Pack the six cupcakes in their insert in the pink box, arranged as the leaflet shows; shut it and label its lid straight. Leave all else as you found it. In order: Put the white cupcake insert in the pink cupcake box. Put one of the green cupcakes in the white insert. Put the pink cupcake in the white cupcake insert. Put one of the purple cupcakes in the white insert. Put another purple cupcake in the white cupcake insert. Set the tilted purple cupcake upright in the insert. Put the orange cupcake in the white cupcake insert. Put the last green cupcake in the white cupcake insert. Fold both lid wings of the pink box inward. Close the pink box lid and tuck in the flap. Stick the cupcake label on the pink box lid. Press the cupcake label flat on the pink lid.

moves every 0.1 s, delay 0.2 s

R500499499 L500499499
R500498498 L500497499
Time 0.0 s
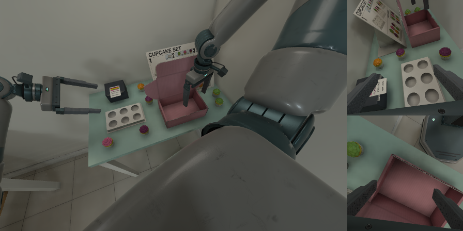C558 R527616353500600500424500434128e581482352 L411602342571560538534518408128e365596238 E459557

R500494498e498496502 L500494499e501495501
R500488498e498490502 L500488498e501489501
R500481499e498483502 L500482498e501482501
R500475499e498477501 L500476498e500477501
R500470499e499472499 L500470498e500472502
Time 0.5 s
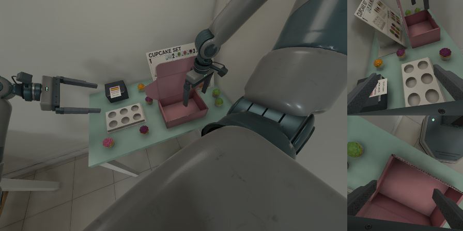C558 R527616353500600500424500434128e581481351 L411602342571560538534518408128e365595238 E459557

R500466499e500469497 L500466499e499470503
R500467498e500471498 L500467499e500470502
R500470498e499472500 L500470498e500472502
R501473498e497475503 L500473498e501474501
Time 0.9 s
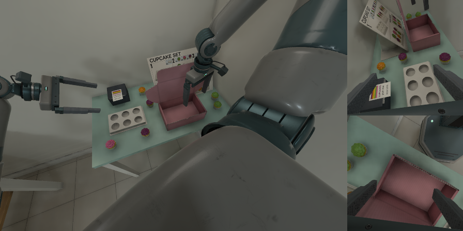C558 R527614353500600500424500434128e581480350 L411601342571560538534518408128e364594239 E459557

R500472499e497473502 L500471499e501472501
R500472499e497474503 L500472499e501472501
R500471499e498473502 L500471499e500472501
R500471498e498473501 L500471498e500472501
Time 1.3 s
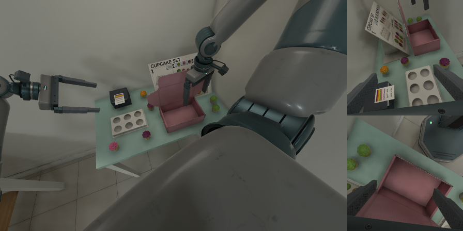C558 R527614353500600500424500434128e581480350 L411601342571560538534518408128e364594239 E459557

R501472498e498474501 L500472498e500473501
R501474498e497475502 L500473498e501474501
R500473499e498475502 L500473498e501474501
R500474499e497475503 L500474499e501475501
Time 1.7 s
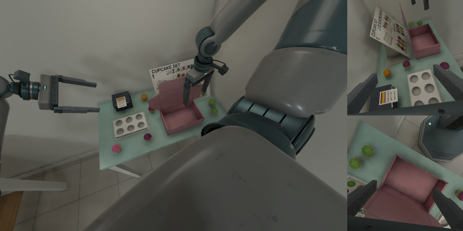C558 R527614353500600500424500434128e581480350 L411600342571560538534518408128e364594239 E459557

R500473499e497475503 L500474499e501474501
R500472498e498474502 L500473499e501473501
R500471498e498473502 L500471498e501472501
R500471498e498473502 L500470498e500472501
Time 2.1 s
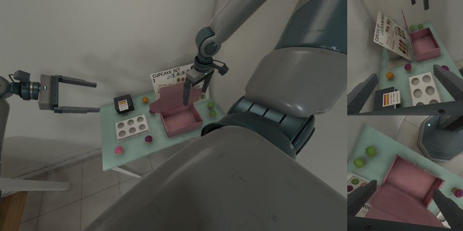C558 R527614353500600500424500434128e581480350 L411601342571560538534518408128e365594239 E459557

R500472498e498473502 L500471498e501472501
R500473498e497474503 L500473498e501473501
R500475498e496475504 L500475498e501474501
R500478499e495478507 L500479498e502476500
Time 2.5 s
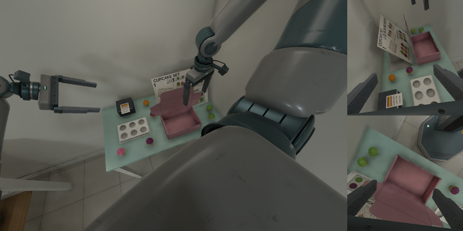C558 R527614353500600500424500434128e581480350 L411601342571560538534518408128e364594239 E459557

R500484499e496484506 L500484498e502482500
R500490499e497491505 Le501489501
hold
L500497499
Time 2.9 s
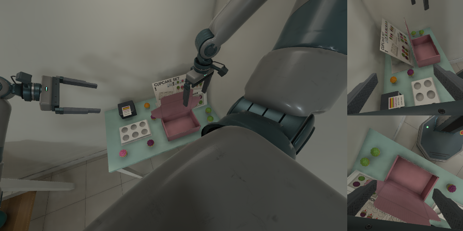C558 R527616353500600500425500434128e581482352 L411602342571560538534518408128e365596238 E459557

hold
hold
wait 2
B498507500
B495520500
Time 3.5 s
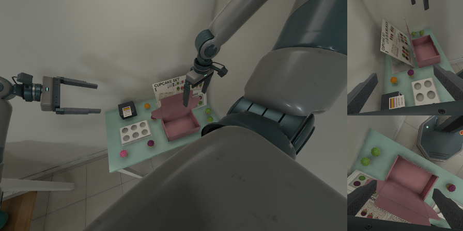C558 R527616353500600500424500434128e581482351 L411603342571560538534518408128e365596238 E459557

B492535500
B489546500
L495498492 B486553501
B486555501
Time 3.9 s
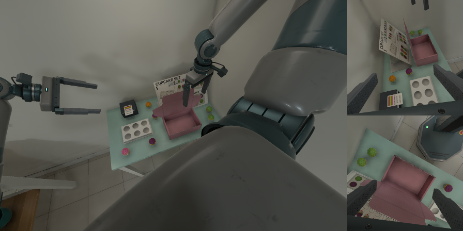C558 R526616352499600499424499435128e578482349 L410603340571560537533518407128e362596235 E459557

B487552501
B489544500
B492533500
B495519500
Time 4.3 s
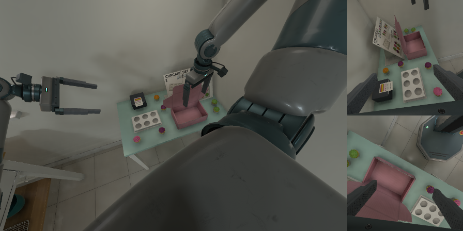C557 R528615353500600500425500434128e581482352 L412602342571559538534518408128e365596238 E459557

hold
hold
hold
hold
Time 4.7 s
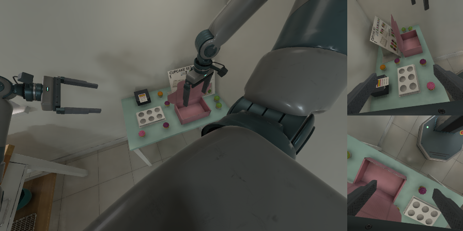C557 R528616354500600500424500434128e582482353 L412603343571559538534518408128e366596240 E459557

hold
hold
B498503500
L501499499 B490511500
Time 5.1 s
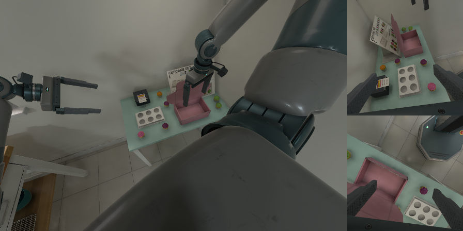C558 R527616353500600500424500434128e580482351 L411603342571560537534518408128e365596238 E459557

B480521500
B473528500
B474528500
B482520500
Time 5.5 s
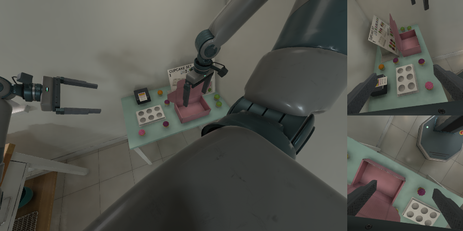C558 R527617352500600499424499435128e581482348 L412603341571560537533517407128e365596235 E459557

hold
hold
hold
hold
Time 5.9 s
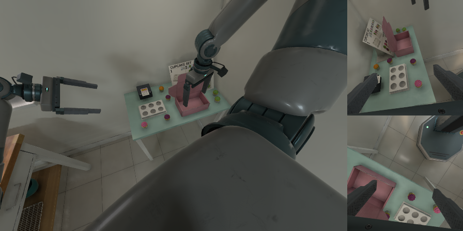C557 R527614355500600501425501434128e581482357 L411602343571559538534519408128e365596244 E459557

hold
hold
hold
hold
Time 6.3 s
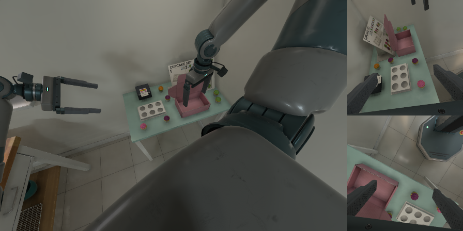C558 R527616352500600499424499435128e581482349 L411603341571560537534518407128e364596236 E459557

hold
hold
hold
hold
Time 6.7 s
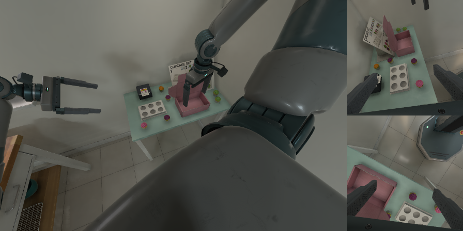C557 R527616353500600500424500434128e581482352 L411603342571560538534518408128e365596239 E459557

hold
R494503504499496507500 L496504492506499493500
R489510514498491515496 L491510488512497486500
R483517525499485524500 L484517482519494479500e506544443
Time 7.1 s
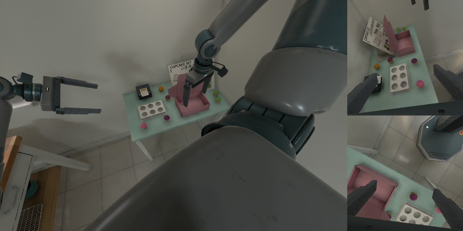C558 R527616353500600500424500434128e581482351 L411602342571560537534518408128e365596238 E459557

R480522531501481529500 L478517477524490475500e506544427
R477525533505478531496 L472518473526485474500e508539418
R475528532510477530500 L467517471524480475500e513536418
R474530530514477529496 L464516471522476475500e519533422
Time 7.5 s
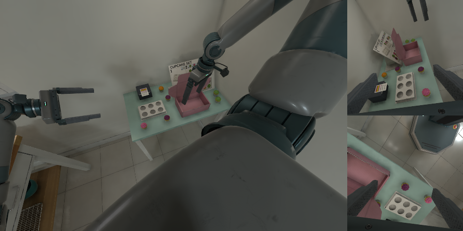C558 R522622361474596495440480423120e603502351 L406607336578533553545528415128e367611216 E459557

R472533527517476527500 L463515471518473475500e525532427
R470536523520474524500 L464515471515471474500e531531433
R467538519523473522497 L464515471512470472500e538532438
R462539513527470519500 L462516470509468470500e551537444
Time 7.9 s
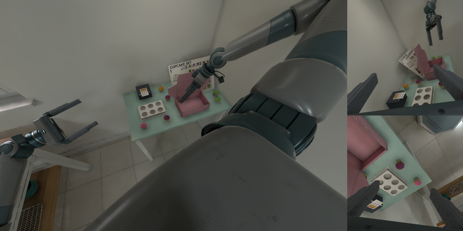C557 R514631370448585496466476409116e614522352 L397612329568500573569531435128e371619197 E459557

R459540506530468517496e500597499 L459518468506465467500e568544450
R456537499533465514500e492593497 L453523465503463465500e583547456
R455533493535462512496e485586496 L448528462500461464500e592546463
R458527489537461510500 L443535458495459464500
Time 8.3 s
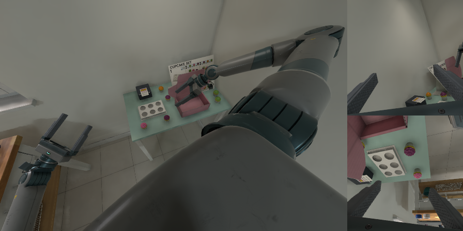C558 R502644376430571497503499400109e618553352 L385617319534474590594510467128e386630177 E459557

R462522488538462508496 L440541456491459466497
R468517489540464507500 L440547454485460469500
R473513491542465507497 L442550453480462472500
R479510494543469506500 L446551454474465476500
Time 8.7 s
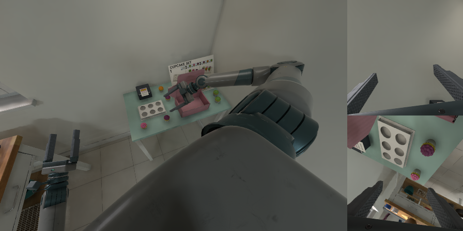C557 R487654373424564492542539418101e613579351 L367627308481475595595471511125e414643165 E459557

R483508497543472506496 L451550456469468480500e503501502
R486507499543477506500 L458546460464473482500e483498511
R489506501543480506500 L467541465461479483500e466496520
R491505502543483506495e502515489 L476535470459484483497e453494531
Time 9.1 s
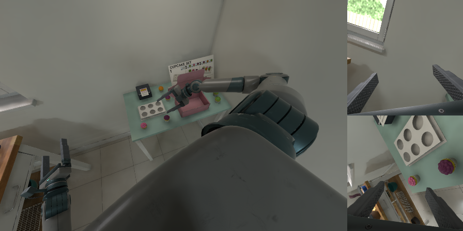C557 R479659372421562494561575472094e608591349 L346646292439515578568458561125e423645163 E459557

R493504501544485506500e504522481 L485529476459487482500
R493504499546486505495e506534469 L491521481460490481500
R494507495548488502500e505550453 L496513485466491482500
R495511491549490497493e501561441 L498505487474493485500
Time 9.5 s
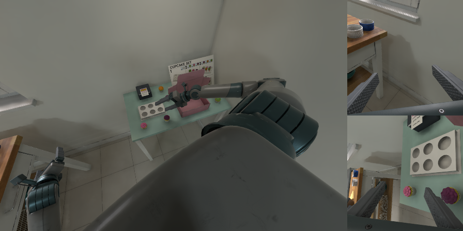C557 R476661372417556507556579524084e609597344 L338658283434556549547481586122e408643175 E459557

R494520488548493488500e489572431 L500501491484495490500
R493527489545498479495e474575430
R495527499537507470500e458571444
R499521511528516467500e445564458
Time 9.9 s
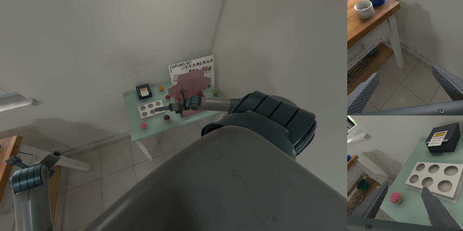C558 R474665369417551523552556564077e609612329 L337660279441576527540499592122e400641185 E459557

R503509517518520472500 L500499500
R506500516510520480500
R506496510505514489500
R505497504502508495497
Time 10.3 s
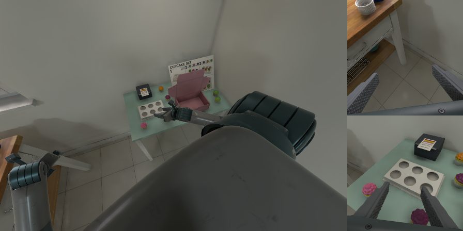C557 R473673371440562551570510570072e595633314 L338661279442578524539500592122e399641188 E459557

R503498501501503498497
hold
hold
hold
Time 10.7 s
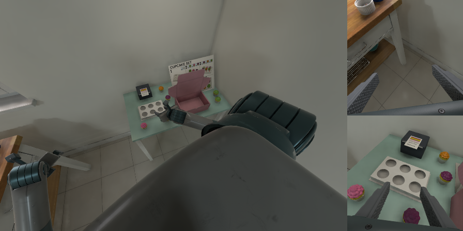C557 R475672374453564560579500561069e588639311 L338661279442578524539500592122e399641187 E459557

hold
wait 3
R501499499 L501498499
R502498499
hold
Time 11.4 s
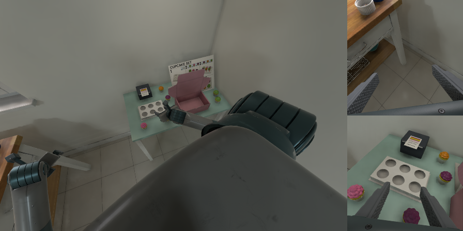C557 R474672374453564560579500561069e587639311 L338660279442578524539500592122e399641187 E459557

hold
hold
R500499499 B500500499
B500499494
L501499499 B500496485
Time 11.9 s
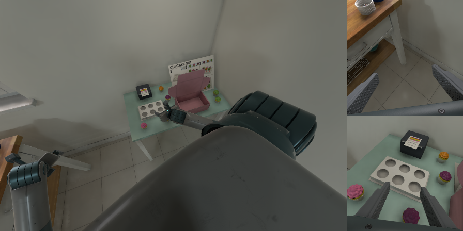C557 R475672374453565560579500561069e588639311 L338660279442578524539500592122e399641187 E459557

B501494474
B501491463
B501489453
B500487445
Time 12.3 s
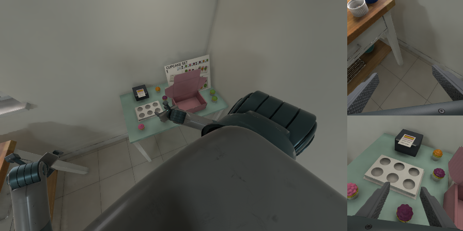C557 R475672374453564561579500561069e588639311 L338660279442578524539500592122e400641188 E459557

B500486438
B501484431
B501483426
B500482424
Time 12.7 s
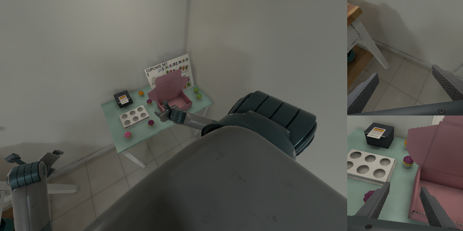C557 R475672374453565560579500561069e588639311 L338660279442578524539500592122e400641187 E459557

B500482423
B501482423
B501483424
B500484428
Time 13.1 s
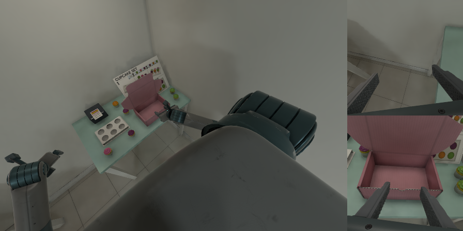C558 R475672374453565560579500561069e591639309 L338660279442578524539500592122e399641191 E459557

B500485433
B501486439
B501488447
B501490456
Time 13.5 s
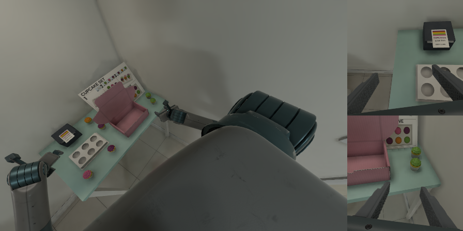C558 R475672374453565560579500561069e588639311 L338660279442578524539500592122e399641187 E459557

B500492466
B500494476
B500497488
hold
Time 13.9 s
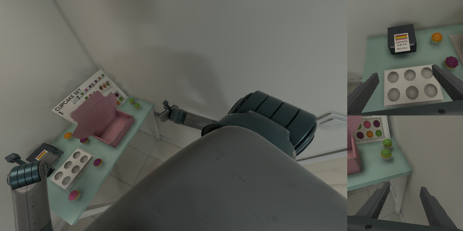C558 R474672374453565560579500561069e587639310 L338660279442578524538500592122e399641187 E459557

L499500498
hold
hold
hold
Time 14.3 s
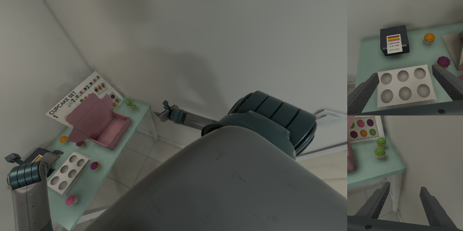C557 R475672374453564560579500561069e588639311 L338660279442578524539500592122e399641187 E459557

hold
E508500
E530498
E562497
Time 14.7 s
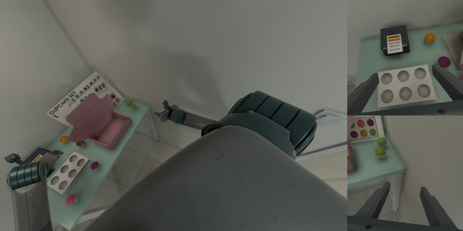C557 R475672374453564560579500561069e588639311 L338660279442578524539500592122e399641187 E459557

E595495
E620493
E631493
E627493
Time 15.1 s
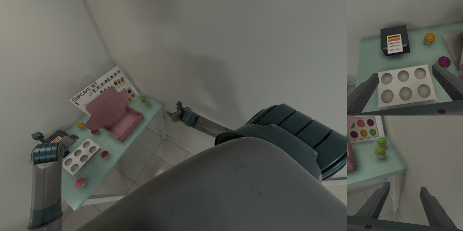C557 R515672375472565571593500537069e606639283 L357660322451578540563500578122e390641217 E475556

E609494
E577496
hold
hold
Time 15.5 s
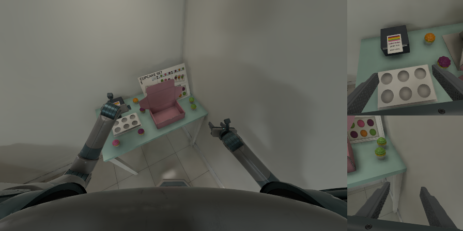C555 R584673347512564576599500485069e616639222 L421661381478578559594500535122e397642274 E506555

hold
hold
hold
hold
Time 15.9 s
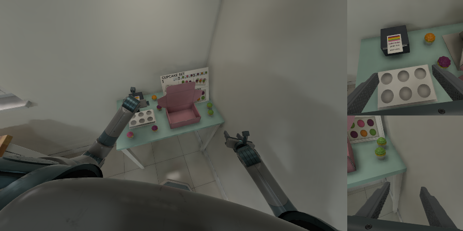C555 R595673338519565574597500475069e614639210 L436661388484578561597500526122e401642284 E511554

hold
L495514504499501500500
L490530510
L486547515e497502492
L485555517e501504491
L486553514501499500500e505505491
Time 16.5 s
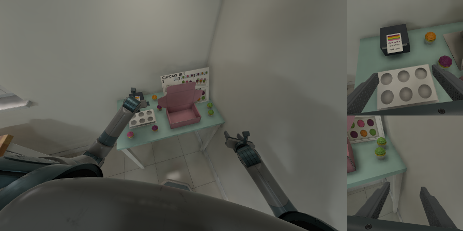C555 R595673338519564574597500475069e614639210 L434667391484578560597501525122e400642283 E511554

L489545510501498500500e507505492
L494529505e506504495
L497514502501499500500e504503497
L499504500e501501499
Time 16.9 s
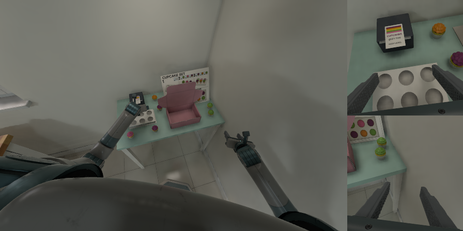C555 R595673338519565574597500475069e614639210 L431682395484578560597500526122e401643281 E511554

hold
hold
L498511505
L497522511
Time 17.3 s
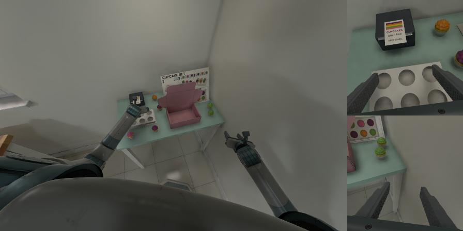C555 R595673338519564574597500475069e614639210 L430686396483578560596500527122e402644280 E511554

L497531511
L498533507
L499530502
L500524500
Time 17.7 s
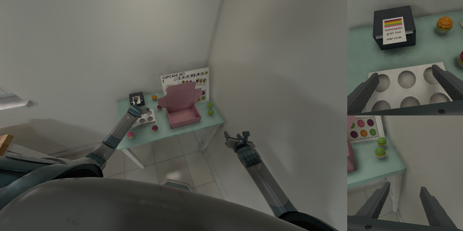C555 R595673338519565574597500475069e614639210 L429693399483578560596500527122e404644281 E511554

L500515499
hold
hold
L499500499500500500460
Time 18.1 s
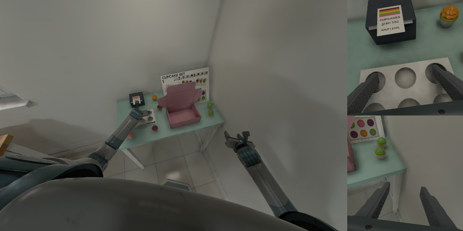C555 R595673338519564574597500475069e614639210 L429701399483578560596500527122e405644281 E511554

L499499499500500500460
L499499499500500500472
hold
hold
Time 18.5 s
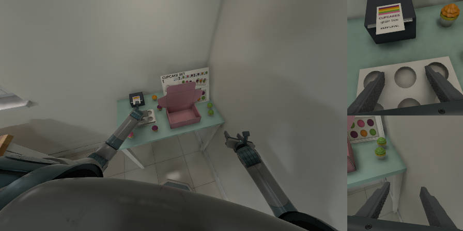C555 R595673338519565574597500475069e614639210 L429701399483578560596500527086e405644281 E511554

hold
L500483499e501500501
L501467498
L508455489501502500500
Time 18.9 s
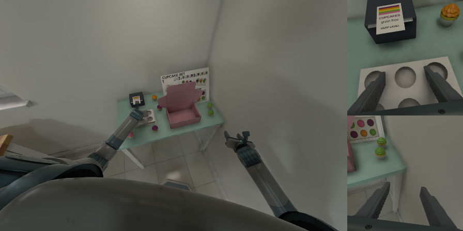C555 R595673338519565574597500475069e614639210 L429701399483578560596500527085e405644281 E511554

L516453477500504500500
L527455467500506500500
L536458463500507500500e498503487
L544462464500507500500e508506491
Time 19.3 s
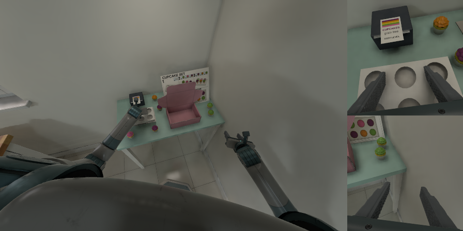C555 R595673338519564574597500475069e614639210 L433686394485578561597500523085e401644279 E511554

L550465469500507500500e518508498
L556468478500506500500e528509508
L562472486e538508516
L565478495500503500500e547507522
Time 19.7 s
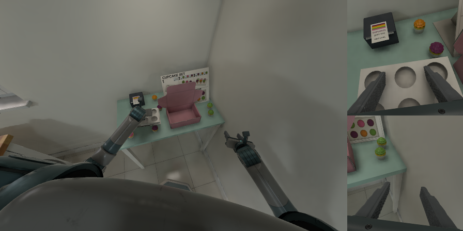C555 R595673338519564574597500475069e614640210 L449674384490577563599500515085e405646277 E511554

L566483502e553506525
L566490509500500500500e558504526
L566494513500499499500e560501526
L566499516500497499500e562497525
